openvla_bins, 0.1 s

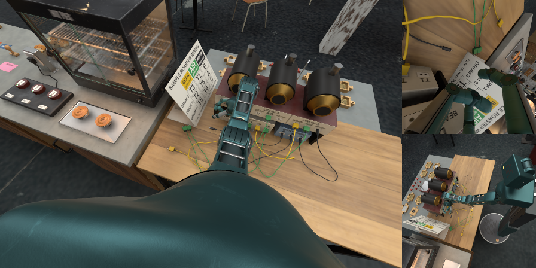R 85 -102 852, -65 21 73, -71 -51 -48, 42, tips 0 29 107, 25 14 153, -26 15 153. Base. Head 19 60. Camera 844, 0 -50 -87

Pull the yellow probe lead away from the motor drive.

128 133 136 128 128 128 73 128 128 128 128 128 128 128 128 128 128 128 128 128 128
